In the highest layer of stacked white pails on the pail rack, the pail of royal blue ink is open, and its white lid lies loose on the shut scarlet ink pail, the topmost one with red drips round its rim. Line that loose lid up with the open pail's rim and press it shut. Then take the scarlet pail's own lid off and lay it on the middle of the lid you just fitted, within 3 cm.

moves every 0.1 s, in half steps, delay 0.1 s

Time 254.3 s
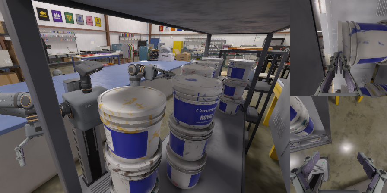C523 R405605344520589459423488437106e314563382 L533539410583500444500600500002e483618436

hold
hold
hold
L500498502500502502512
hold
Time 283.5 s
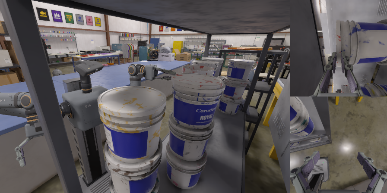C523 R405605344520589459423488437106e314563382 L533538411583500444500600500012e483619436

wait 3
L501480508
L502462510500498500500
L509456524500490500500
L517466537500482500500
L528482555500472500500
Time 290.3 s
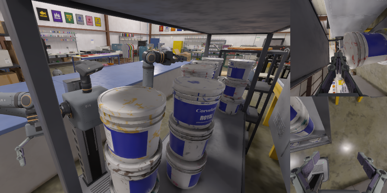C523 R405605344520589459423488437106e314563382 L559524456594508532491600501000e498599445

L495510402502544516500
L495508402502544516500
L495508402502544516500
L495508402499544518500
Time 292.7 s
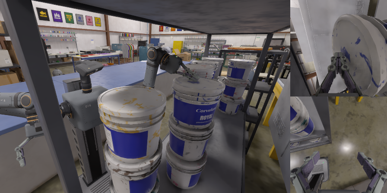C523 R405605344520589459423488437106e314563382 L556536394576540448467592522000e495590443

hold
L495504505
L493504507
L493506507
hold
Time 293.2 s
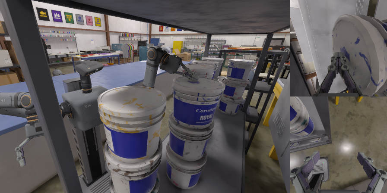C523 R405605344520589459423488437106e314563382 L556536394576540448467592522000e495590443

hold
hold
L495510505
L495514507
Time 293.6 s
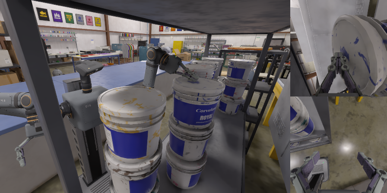C523 R405605344520589459423488437106e314563382 L556536394576539448467592522000e495591443

L493514507
L493514507
L491514509
hold
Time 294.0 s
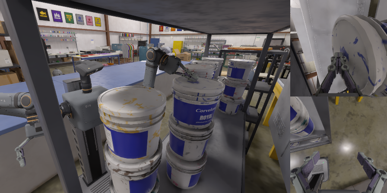C523 R405605343520589459423488437106e314564382 L555537395576538448468592521000e495592443

L495514505
hold
hold
hold
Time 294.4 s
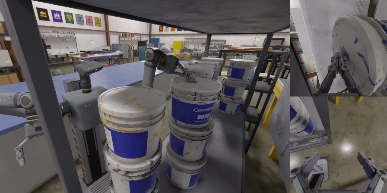C523 R405605344520589459423488437106e314563382 L553537396576539448468592522000e495592442

hold
L502504500
L499494504
L499478504
L500462510500500500518
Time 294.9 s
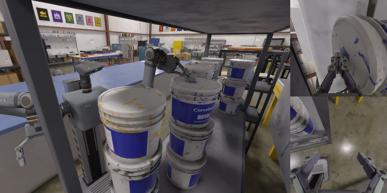C523 R405605344520589459423488437106e314563382 L553536396576540449467592523000e494591443

L506458527497500495500
L513466548492500489500
L527482573488500484500
L538492593483500477500
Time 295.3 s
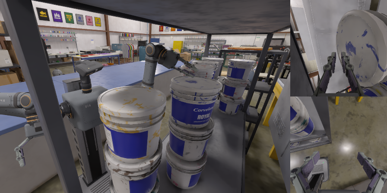C523 R405605344520589459423488437106e314563382 L555530400577536448470593521018e496587444

L546498608482500475500
L546498612480500473500
L537498601484500475500
L530504583485498478500
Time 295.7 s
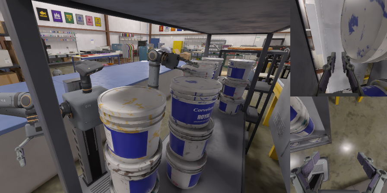C523 R405605344520589459423488437106e314564382 L562530417581519445484598510018e506597455

L518522555487498482500
L511540532488500484500
L502550512490500486500
L500548502494500489500
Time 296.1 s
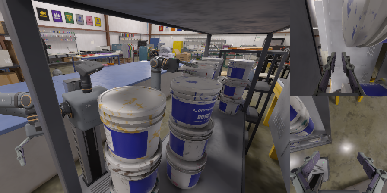C523 R405605344520589459423488437106e314564382 L565534427583505444495600503018e512609468

L495532493495500493500
L492514487
L491502482
L489498482
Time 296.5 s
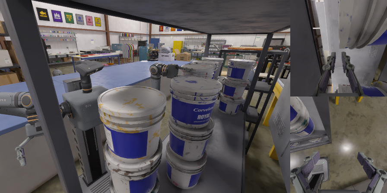C523 R405605344520589459423488437106e314563383 L565540425583500444499600500018e512618473

hold
hold
hold
hold
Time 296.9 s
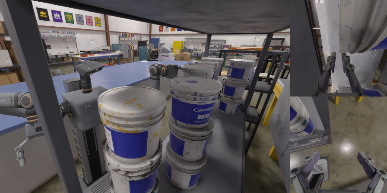C523 R405605344520589459423488437106e314563382 L564540423583500444499600500018e511618470

L498498500
L497498495
L495498493
L495498493
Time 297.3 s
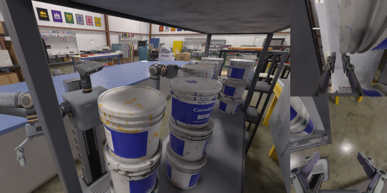C523 R405605344520589459423488437106e314563382 L564539422583500444499600500018e511618469

hold
hold
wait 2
L496498497500502500482
hold
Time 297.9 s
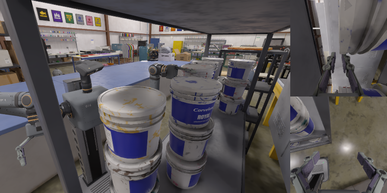C523 R405605344520589459423488437106e314563382 L564539422583500444499600500018e510618468

hold
hold
L494494499
hold
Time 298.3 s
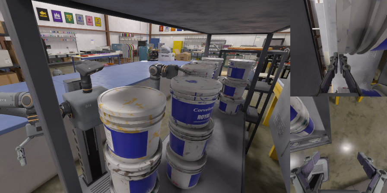C523 R405605344520589459423488437106e314563382 L564540422583501444499600500003e510618468

hold
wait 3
L493498503
L493500505
L493502505
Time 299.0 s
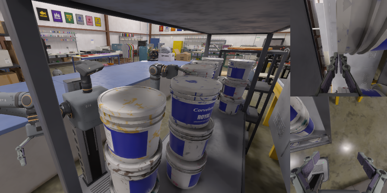C523 R405605344520589459423488437106e314563382 L564540422583501444499600500002e510619469

L493502505
L495502503
hold
hold
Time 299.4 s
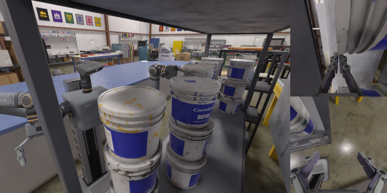C523 R405605344520589459423488437106e314563382 L563540423583500444499600500002e511619469

hold
L498500502500500500510
L498500502500500500508
hold
hold
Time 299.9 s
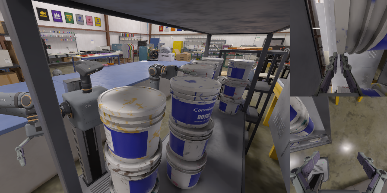C523 R405605344520589459423488437106e314563382 L563541423583500444499600500012e510620469

L502496510
L507494523
L510486530
L508472528
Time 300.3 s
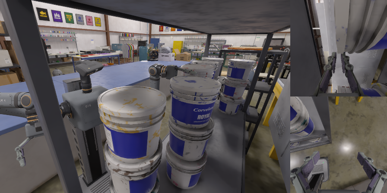C523 R405605344520589459423488437106e314563382 L564540423583500444499600500014e511619471

L505458517504500503486
L498444502507500509500
L491448482512500516500
L481462463513500518500
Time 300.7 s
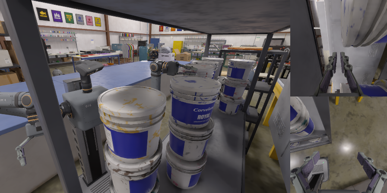C523 R405605344520589459423488437106e314563382 L565535427583503444498600501006e513613471

L473480437515500521500
L465494414516500525500
L459500395520500527500
L454502388520500529500
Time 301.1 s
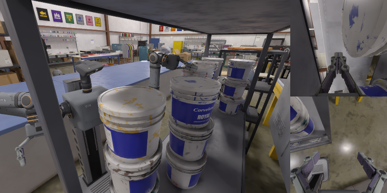C523 R405605344520589459423488437106e314563383 L562530417581518445485598510000e507600457

L457504398518500525500
L465508422515500521500
L477512450510500514500
L489518476
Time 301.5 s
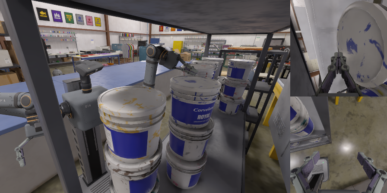C523 R405605343520589459423488437106e314563383 L555531399577537448470593521000e496588445

L497524491
L500526500
L500522502
L502512502
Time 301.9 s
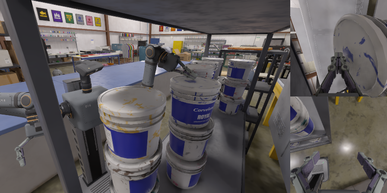C523 R405605344520589459423488437106e314563382 L554535395576540449467592523000e494589443

hold
L502504502502500502500
hold
hold
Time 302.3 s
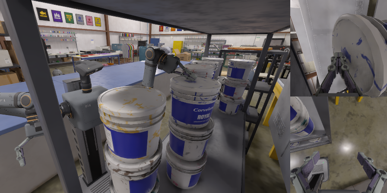C523 R405605344520589459423488437106e314563382 L554536395576540449467592522000e494591442

hold
L502506502
L504510501
L504514501
L504518501
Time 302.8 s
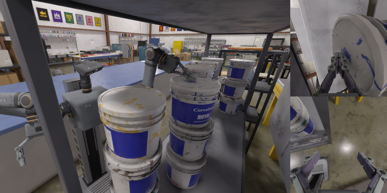C523 R405605344520589459423488437106e314563382 L554536395576540449467592522000e494591442

L506522499
L506526499
L508528499
L509532497
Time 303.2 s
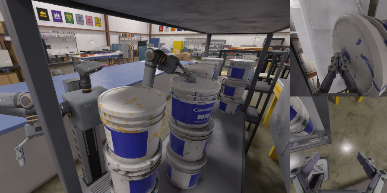C523 R405605344520589459423488437106e314563382 L554537395577538448468592521000e495592442

L509536497
L510540498
L511544496
L513548496
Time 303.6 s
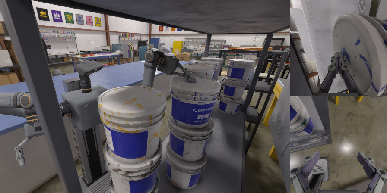C523 R404605344520589459423488437106e315563382 L554537396577536448470593520000e495594442

L513552494
L508502501500500502500
L508502501502500502500
hold
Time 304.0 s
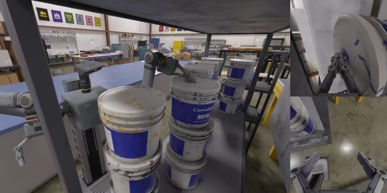C523 R404605344520589459423488437106e315563382 L554537396578534447472594519000e495596442

hold
hold
hold
L506490503
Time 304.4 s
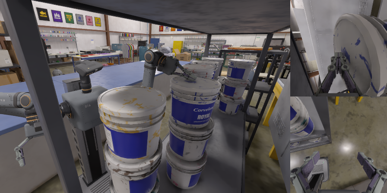C523 R405605344520589459423488437106e314563383 L554536396578534447472594519000e495595442

L503474505502500502526
L500452512500498500500
L490436527498494498500
L489446547499484494500
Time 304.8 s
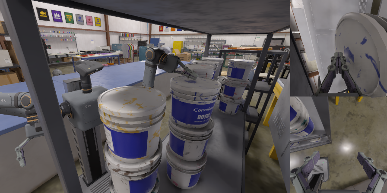C523 R405605343520589459423488437106e314563383 L555533395578536448470593520001e494590443

L496466566498474490500
L505488584498466488500
L514500595498460486500
R502500502 L515504603498456484500
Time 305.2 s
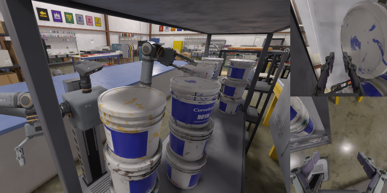C523 R405605344520589459423488437106e314563382 L553526405585531458473595515026e494587442

L514502607498452484500
L512502609498452484500
L510502609496452483500
L512502609497452481500
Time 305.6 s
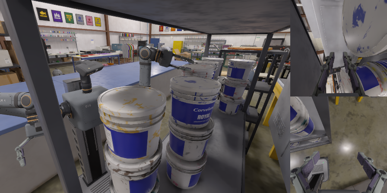C523 R405605344520589459423488437106e314563382 L556527422596522481479597508026e494594441

L512502609499452482500
L512502609498452484500
L509502611498452484500
L509502611498452484500
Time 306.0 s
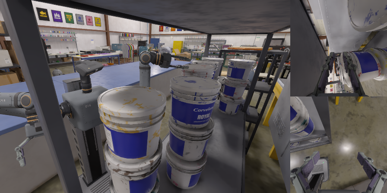C523 R405605344520589459423488437106e314563382 L558527440599512507488599502026e495601442

L510504607498452484500
L510510597498456484500
L510522582498460486500
L511544560498468488500
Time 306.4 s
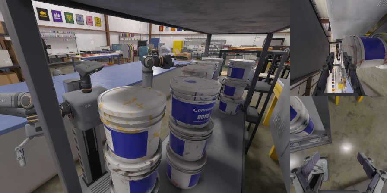C523 R405605344520589459423488437106e314563382 L559528457594503533497600499026e498606446

L512564540498474490500
L512574524499482492500
L512568516499486494500
L512544512
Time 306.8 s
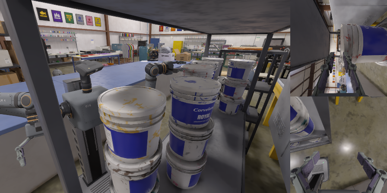C523 R405605344520589459423488437106e314563382 L561537465588497548504600498026e500618450

L514520512
L516504513500498500500
L514498512
L511498510
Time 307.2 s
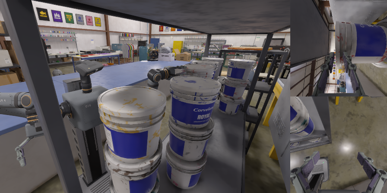C523 R405605344520589459423488437106e314563382 L564543467586496551506600499026e500623454

hold
hold
hold
L501496506500500500474
L499494506500500498500
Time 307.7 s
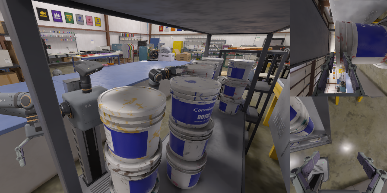C523 R405605344520589459423488437106e314563382 L565543468586496551506600499026e501623455

hold
L497496506
L497496504
hold
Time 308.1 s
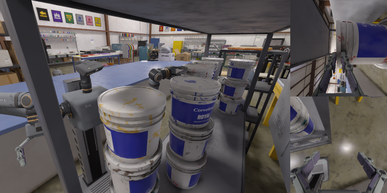C523 R405605344520589459423488437106e314563383 L565542468586495551507600499013e502623455

hold
hold
hold
hold
L497476504502500502500
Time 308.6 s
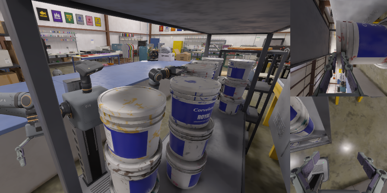C523 R405605344520589459423488437106e314563382 L565542468586495551507600499012e502623455

L498456502503500507500
L492438497502504510500
L488436488502510510500
L478452472501518506500
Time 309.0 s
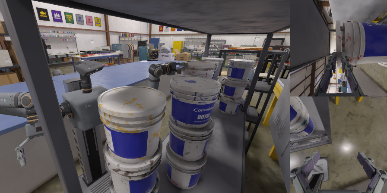C523 R405605344520589459423488437106e314563382 L564535468586498551502600500012e502616453

L470472459501526504500
L462490444500536502500
L455498435500542500500
L452498428500546500500
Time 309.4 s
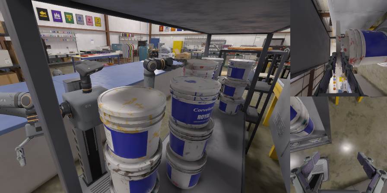C523 R405605344520589459423488437106e314563382 L559530460593500536499600500012e499610448

L449498425500546500500
L449498425500546502500
L449500425500546502500
L451500426500548502500
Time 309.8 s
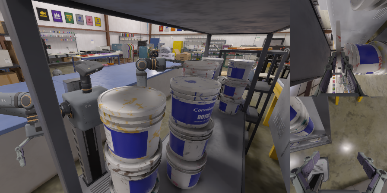C523 R405605344520589459423488437106e314563383 L551530446600501510499600501012e493611441

L451500426500548500500
L449498425500548500500
L449500425500548502500
L449498425500548502500
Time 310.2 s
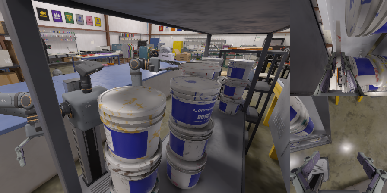C523 R405605344520589459423488437106e314563383 L542530433598501482499600501012e488610437

L448500427500548502500
L450498432500544500500
L455500436500542500500
L463508448500534502500
